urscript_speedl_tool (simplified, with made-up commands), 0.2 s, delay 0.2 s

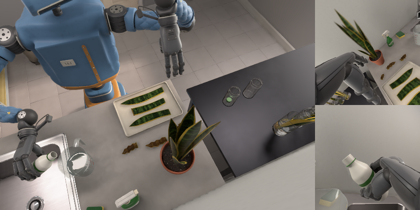R -454 767 127, 42 61 -67, -12 -70 -71, 38, tips 16 17 123, 26 69 125, 6 73 125, -15 76 121. L 28 592 494, 0 100 0, -27 0 96, 96, tips 17 13 122, 29 -106 123, 6 -107 125, -18 -107 121. Camera 1134, -1 89 46, 100 1 0

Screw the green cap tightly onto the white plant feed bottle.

right: speedl(in_tool([0.009, -0.028, -0.046, 0.09, 0.40, 0.51]), a=5)
right: rq_move(194)
right: set_thumb([0.000, 0.000, 0.000])
right: set_index([0.000, 0.000, 0.000])
right: set_middle([0.000, 0.000, 0.000])
right: set_ring([0.000, 0.000, 0.000])
left: speedl(in_tool([0.000, 0.000, 0.000, 0.00, 0.00, 0.00]), a=5)
left: rq_move(0)
left: set_thumb([0.000, 0.000, 0.000])
left: set_index([0.000, 0.000, 0.000])
left: set_middle([0.000, 0.000, 0.000])
left: set_ring([0.000, 0.000, 0.000])
